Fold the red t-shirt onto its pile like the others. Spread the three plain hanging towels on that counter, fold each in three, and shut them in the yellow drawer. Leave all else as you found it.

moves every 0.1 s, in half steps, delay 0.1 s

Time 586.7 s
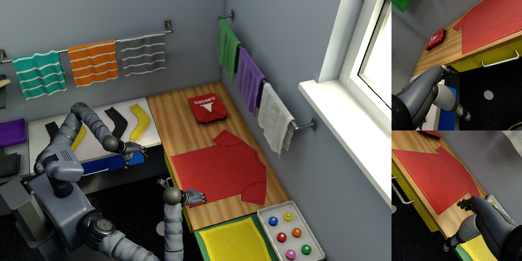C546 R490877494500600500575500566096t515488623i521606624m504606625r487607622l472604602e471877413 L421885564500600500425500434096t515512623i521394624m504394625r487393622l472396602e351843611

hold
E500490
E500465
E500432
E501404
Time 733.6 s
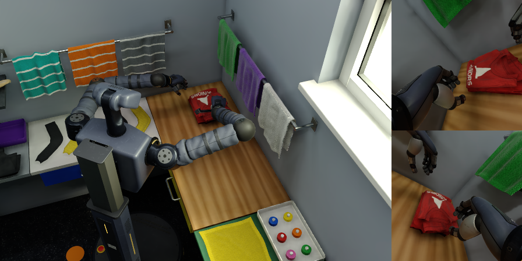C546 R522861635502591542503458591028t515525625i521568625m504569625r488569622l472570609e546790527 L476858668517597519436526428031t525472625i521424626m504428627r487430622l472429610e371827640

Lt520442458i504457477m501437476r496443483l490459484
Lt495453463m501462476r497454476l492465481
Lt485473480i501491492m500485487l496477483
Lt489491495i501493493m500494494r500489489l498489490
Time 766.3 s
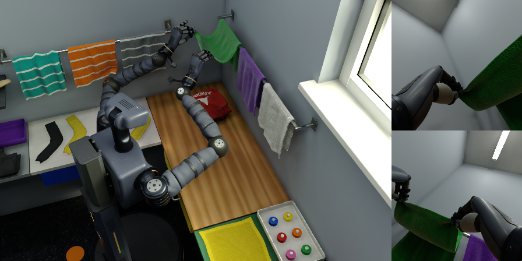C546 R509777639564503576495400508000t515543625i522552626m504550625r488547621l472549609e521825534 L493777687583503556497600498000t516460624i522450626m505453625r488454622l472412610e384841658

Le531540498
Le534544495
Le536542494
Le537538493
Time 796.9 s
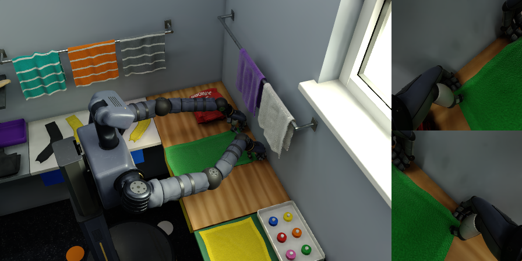C546 R572895579500600500588500547021t514528624i521565625m504563625r488562622l473563609e512833498 L555895629500600500402500478014t515469625i521439626m504441626r488438622l472437610e454836611

R503508499t501505500i500497500m500496500r500495500l500496500 Lt500493499i500506500m500506499r500505500l500506500
Rt500506500i500497501m500496501r500495500l500496500 L502504501t500492499i500506500m500506499r500505500l501506500
Rt500506499i500497500m500496500r500494500l500496500 Lt500492499i500506499m500506499r500505500l501506500
Rt501507500i500495500m500495500r500494500l500496500 Lt500494499i500507499m500506499r500505500l500506500
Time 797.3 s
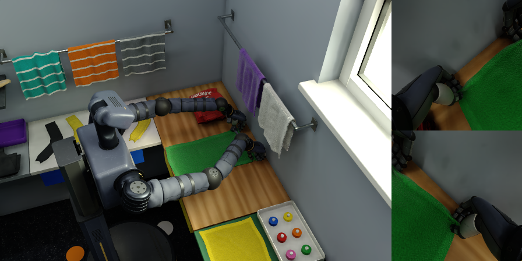C546 R572895579500600500588500547013t514531625i521562625m504558625r488555622l472558609e512833498 L555895628500600500402500478003t515464625i521445626m504448626r488445622l472444610e454836611

Rt501507500i500495500m500495500r500494500l500496500 Lt500498499m500505499r500505500l500505499
Rt501502500i500495500m500495500l500495500 Lt500494499i499504499m500502499r500505500
Ri500495500m500494500l500495500 L502504501t502478493i499509496m501506497
Ri500494500m500494499 Lt504463484i498516492m501509494
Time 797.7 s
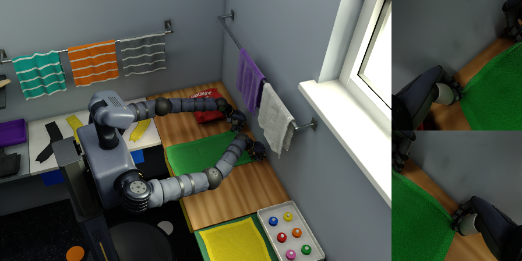C546 R572895579500600500588500547005t514535625i521556626m504553626r488548622l472553609e512833498 L555895628500600500402500478001t515465626i521449626m504450626r488451622l472451609e454836611

Ri500494499 Lt506454474i497522488m501513492
Ri500493498 Li497522488
Rt502519494i499492497m501494497 L502502501t506455475i497523488m501512494
Rt504534486i498485493m501490495 L502502501
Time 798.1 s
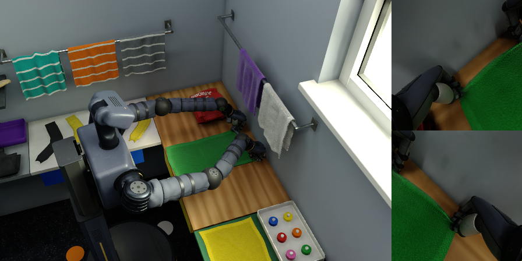C546 R573895580500600500588500547002t515533625i521551626m503550626r488548622l472549609e512833498 L555895629500600500402500478000t516462625i522448626m506451625r488453622l472451609e454836611

Rt506544477i498479489m502487493
R501508498
Ri497478489 L502504501m501512493
hold
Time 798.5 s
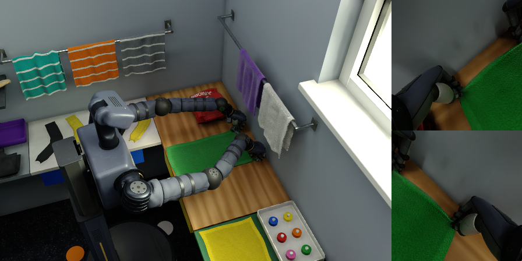C546 R572895579500600500588500547000t515538625i521551626m502549626r488547622l472549609e512833498 L555895629500600500402500478000t515461625i522447626m504452626r488453622l472451609e454836611

hold
Rm503487493
L502506501
R500510500
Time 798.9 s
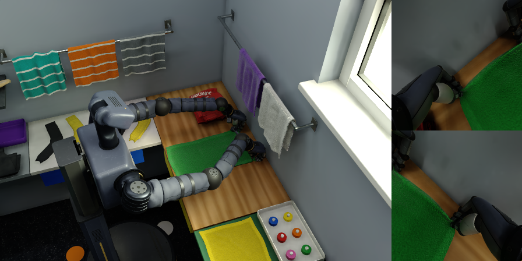C546 R572895579500600500588500547000t516538624i522551626m504549626r488547622l472549609e513833498 L555895629500600500402500478000t515461625i522447626m503452625r488453622l472451609e454836611

hold
Rm500486492
L502504501
R502508501
hold
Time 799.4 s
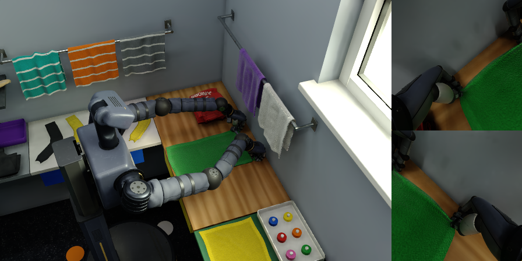C546 R572895579500600500588500547000t516538624i522551626m504549626r488547622l472549609e512833498 L555895629500600500402500478000t515461625i522447626m503452625r488453622l472451609e454836611

hold
hold
R495498497501500498500 L496494499499500497500
R489486495503498495500 L489482498502502494500
R485474494505498493500 L486472495501502491500
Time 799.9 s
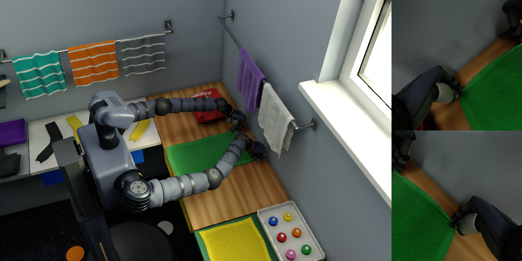C546 R572895579501600500588499547000t516538624i522551626m504549626r488547622l472549609e513833497 L555894628501600500402501478000t515461625i522447626m503452625r488453622l472451609e453836613

R481464492504498491500 L483464493501502491500
R480462491505498489500 L477464491502504489500
R476464489507498490500 L472466491503504488500
R472466488508498488500 L471468490502504487500
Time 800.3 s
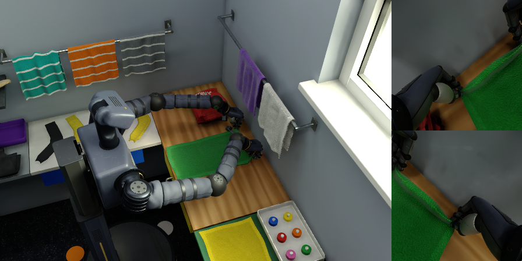C546 R568888578508600504587491548000t516538624i522551626m504549626r488547622l472549609e517832488 L552887627508600502402508480000t515461625i522447626m503452625r488453622l472451609e444836622

R466466486507498486500 L467466487501504484500
R458464483510498482500 L457462485503502478500
R453464480512498479500e510498454 L449464482504502476500
R447468478512498479500e507500454 L446466480503504475500
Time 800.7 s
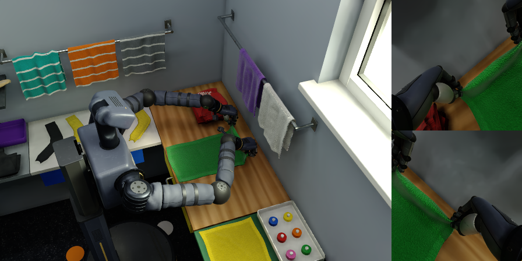C546 R561880575519598511585478549000t516538624i522551626m504549626r488547622l472549609e520831477 L544880625521598504404522483000t515461625i522447626m503452625r488453622l472451609e431838631

R445472477512498479500e504506459 L446472480503504475500
R445488477513500477500e499518466 L444488479504504473500
R447502478514500476500e494530469 L444500479505504472500
R449514479515498474500e491536474 L446514480503504471500
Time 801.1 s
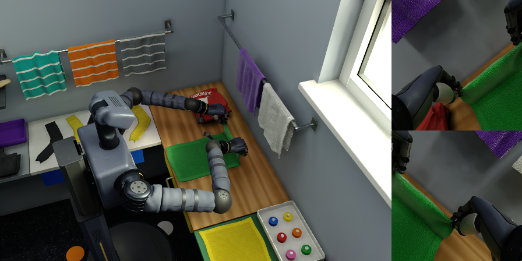C546 R550874570535591520579459546000t516539624i522551626m504549626r488547622l472549609e521833468 L533874620541591506410541486000t516460625i522447626m503452625r488453622l472451609e414842637

R449524479515498474500 L447524478503504471500
R451532479514498476500 L449532479503504471500
R452534482514498476500 L454534483504504473500
R458532483513498477500 L458534483503502475500
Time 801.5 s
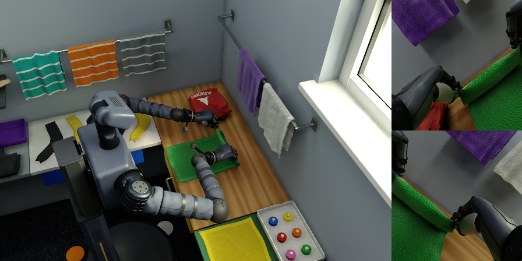C546 R539878566552580531568440541000t516539624i522551626m504549627r488547622l472549609e518842463 L522877616560579507421561490000t516460625i522446627m503452625r488453622l472451609e396853634

R462528484511500481500e485532497 L461532486503500478500
R466528486510500485500 L466530489504500481500
R471526490510500485500 L471528490502500482500
R475526490509500487500 L475528490501500484500
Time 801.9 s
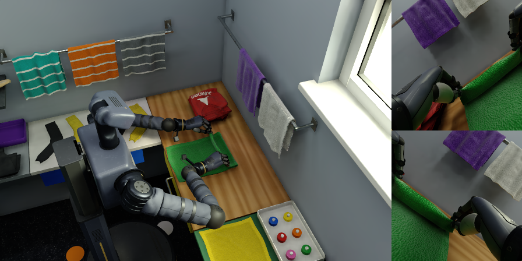C546 R531884563562568538558427536000t516539624i522551626m504549627r488547622l472549609e514850462 L513883613573568508433573492000t516460625i522446627m503452625r488453622l472451609e383868623

R477524491506500487500 L477524491502500487500
R481522492505500489500 L481522492502500489500
R486518493506500492500 L485520494501500491500
R492512497 L489512498500498493500
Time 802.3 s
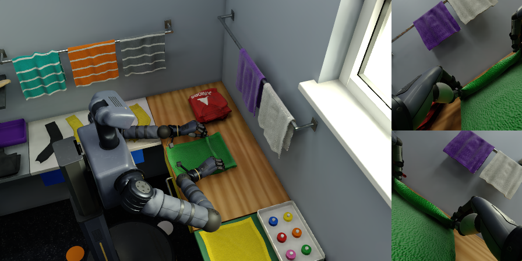C546 R526889561569560542551420531000t516539624i522551626m504549627r488547622l472549609e511856462 L508888611580560509441580494000t516459625i522446627m503452625r488453622l472451609e376880607

hold
R500500500 L501500498500500500500
L502502497
hold
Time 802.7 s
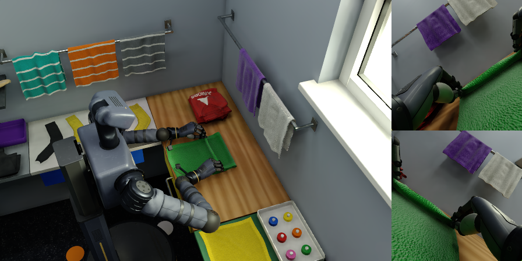C546 R525891561570558543549418530000t516539624i522551626m504549627r488547622l472549609e510858462 L507890610581558509443582493000t516459625i522446627m503452625r488453622l472451609e375883601

hold
R501498503
R499498504
hold
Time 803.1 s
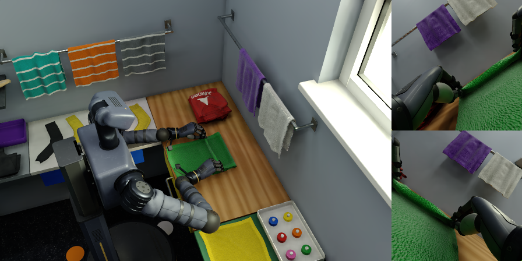C546 R525890561570558543549418530000t516539624i522551626m504549627r488547622l472549609e510858462 L507890610581558509443582493000t516459625i522446627m503452625r488453622l472451609e375883601

hold
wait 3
Le499494512
hold
Le499488519
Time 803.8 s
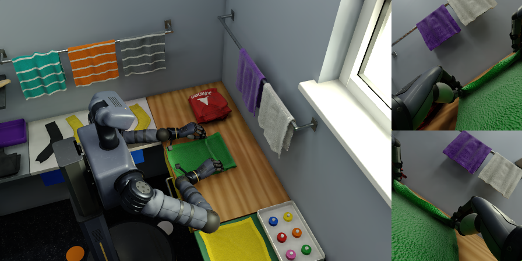C546 R525890561569558543549418530000t516539624i522551626m504549627r488547622l472549609e510858462 L507890610581558509443582493000t516459625i522446627m503452625r488453622l472451609e375883602

Le499482526
Le500478532
Le501474537
Le503466548
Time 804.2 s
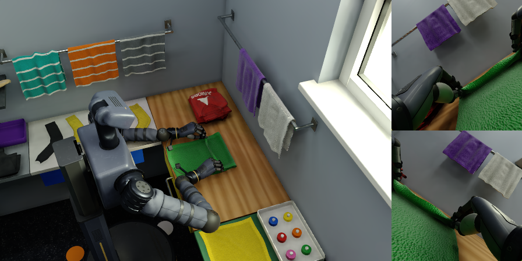C546 R525890561570558543549418530000t516539624i522551626m504549627r488547622l472549609e510858462 L507890610581557509443582493000t516459625i522446627m503452625r488453622l472451609e375879608

Le508458556
Le514452558
Le518450556
L500500500e521450551
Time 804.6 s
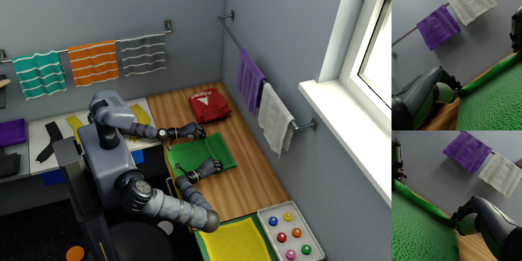C546 R525890561569558543549418530000t516539624i522551626m504549627r488547622l472549609e510858462 L507890610581557509443582493000t516459625i522446627m503452625r488453622l472451609e377871619

Le523450547
Le525452541
Le527454535
Le527456531
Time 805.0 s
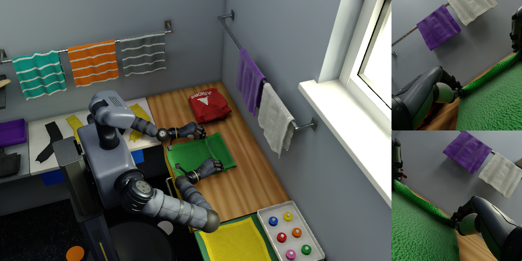C546 R525890561570558543549418530000t516539624i522551626m504549627r488547622l472549609e510858462 L507890610581557509443582493000t516459625i522446627m503452625r488453622l472451609e382860630

hold
hold
hold
hold
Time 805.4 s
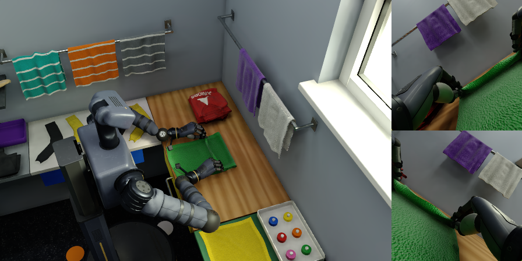C546 R525890561569558543549418530000t516539624i522551626m504549627r488547622l472549609e510858462 L507890610581557509443582493000t516459625i522446627m503452625r488453622l472451609e385854634

R494500498 L495500497
R488500497 L489500495
R483500493501500498500e501500503 L483500496
R483498493 L482500495
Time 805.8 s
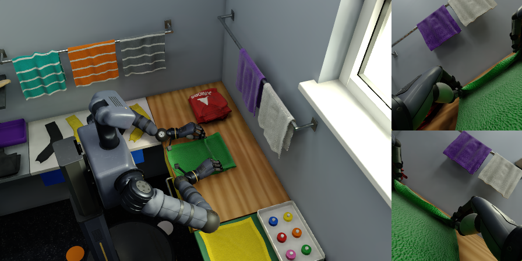C546 R523890560569558543549418530000t516539624i522551626m504549627r488547622l472549609e510858462 L506890610581557509443582493000t516459625i522446627m503452625r488453622l472451609e384854634

R485498494 L485500494
R486500495 L489500495
R492500497
L498500499
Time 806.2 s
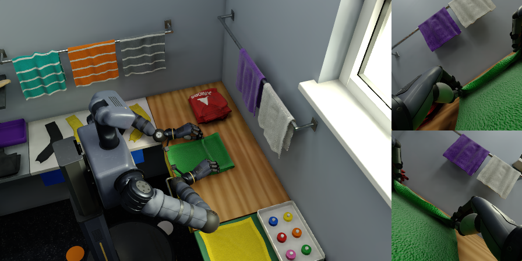C546 R520890559570557543549418530000t516539624i522551626m504549627r488547622l472549609e509859462 L503890609581558509443582493000t516459625i522446627m503452625r488453622l472451609e382853634

hold
R500500500
hold
hold
hold
R499502497
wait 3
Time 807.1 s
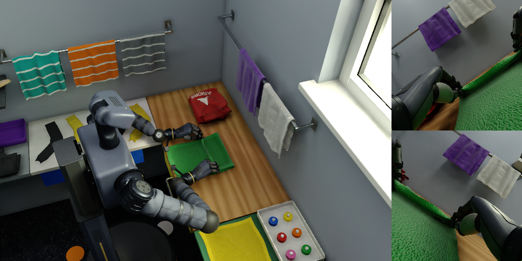C546 R520890559570557543549418530000t516539624i522551626m504549627r488547622l472549609e509859462 L503890609581558509443582493000t516459625i522446627m503452625r488453622l472451609e382853634

R497498501t503535481i497480490m501489493r500502500l500502501 L496500499t504463480i497523490m502509495r500498500l499498501
R496496499499500502500t501516492i498495496m500502497r499508500l498508501 L494498498502500501500t502483491i499506497m501497498r499492500l498491501
R492494497t499494499i499512499m500514499r500517500l499517501 L494496498501500503500t500508499i499491499m500485500r499482501l499482501e498488506
R492494497499500502500t499485501i500516500m501517500r500519500l500519500 L491496499501500503500t499517500i499486499m499482500r500481500l501482500
R492494497498500503500t500482502i500516500m501516500l501511499 L489494498501500503500t499520501i499485498m499481500l501489500
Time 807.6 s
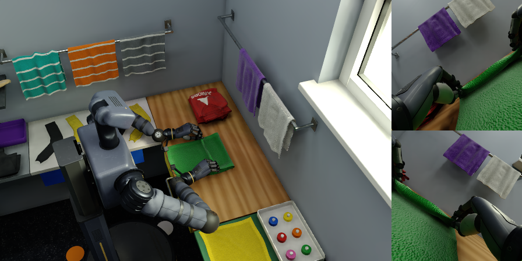C546 R519890559569558543549419530001t515540623i521556625m503555625r487556622l471558610e509859462 L502890609581558509442581494000t516459623i522443627m505446624r487444622l471442610e381852635

R491490496498500503500t500489501i500509500m501509500r500507500l501507499 L491492496499500504500t499512500i500491499m500491500r501494499l501493499
R491486496497500505500i500502500m500503500l501503499 L489488498500500507500t500503500i500498500m500497500
R491486496494500508500t500500499l501502500 L489486498499500509500r500499500
R488484497493500510500t500501500m500499500 L488482497499500512500
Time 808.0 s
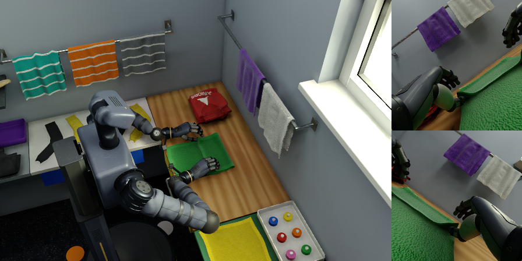C546 R517888558568561541552421532032t515524624i521570625m504570626r487570622l472571609e510858461 L499888608578561509439579494032t515477624i521430625m504430625r488431621l472429609e380849636

R489480495491500513500 L488480497499500516500
R493478495491500516500 L492478497498500518500
R498476499490500518500 L500476500496500519500
R509474504485502521500e517472507 L511474502496498527500
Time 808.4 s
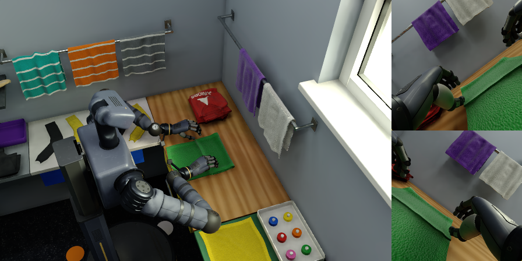C546 R514884557561570537559428537030t515525624i521570626m504569626r487570622l472572609e511856460 L497884607571570509431572492031t515476624i521431625m504430625r488430622l472428609e378843638

R518472510484502528500e522464510 L520472506496496531500
R523472513485500526500 L524472507496498531500
R528474512487500523500 L527474506495498528500
R528476512488502521500 L529476508496498524500
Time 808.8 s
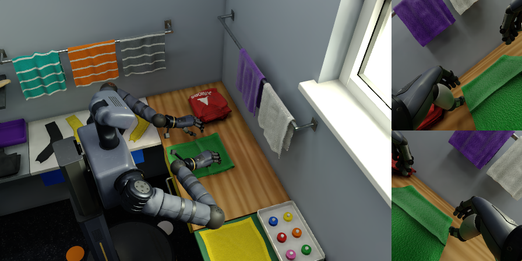C546 R517879558547584528571445543030t515525624i521569626m504569626r487570622l472572609e515849462 L500879609555583508417555489030t515476624i521431625m504430625r488430622l472428609e384835642

R524480511489502517500 L524482507498498521500
R513488506494500508500 L514490505
L503496502
R498498499500500500500 L498500499499500502500
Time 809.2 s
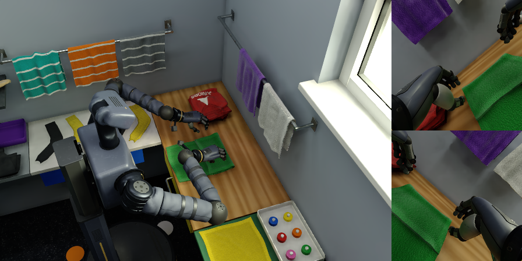C546 R522875560537590522578457546030t515525624i521569626m504569626r487570622l472572609e517845464 L504875610542590507411543487030t515476624i521431625m504430625r488430622l472428609e392831643

hold
hold
R502502501
R500502500
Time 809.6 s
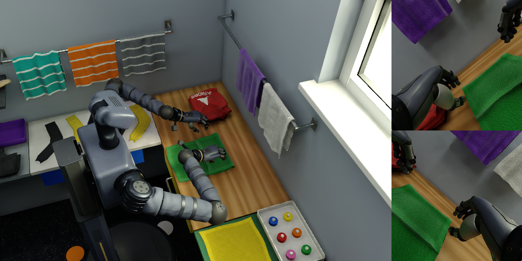C546 R522875560537591521578457546030t515525624i521569626m504569626r487570622l472572609e517845464 L504875610541591506410542487030t515476624i521431625m504430625r488430622l472428609e392831643

Re498492499 Le501492498
Re497486498 Le501488498
Re497484498 L500502500e502486497
Re495484497 Le502486497
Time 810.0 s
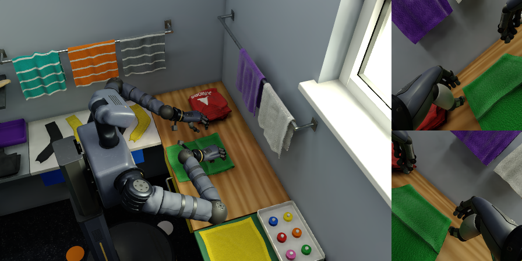C546 R522875560537590521578457546030t515525624i521569626m504569626r487570622l472572609e517843464 L504875610542591506410542487030t515476624i521431625m504430625r488430622l472428609e392829643

R501502498e492482497 L500502500e502484497
Re492480497 Le502482494
Re492478497 Le502480494
Re491478499 Le502480494
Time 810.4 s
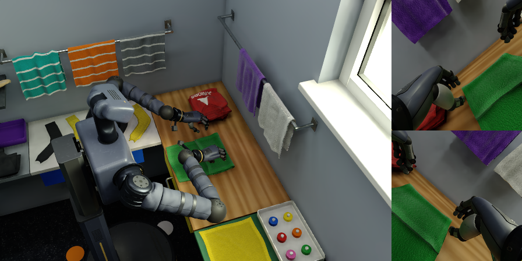C546 R522875560537590521578457546030t515525624i521569626m504569626r487570622l472572609e515839463 L504875610542591506410542487030t515476624i521431625m504430625r488430622l472428609e393826642

Re491478499 Le502482494
Re491478499 Le502482494
Re491478499 L500498500e502482494
Re493480500 Le502484494
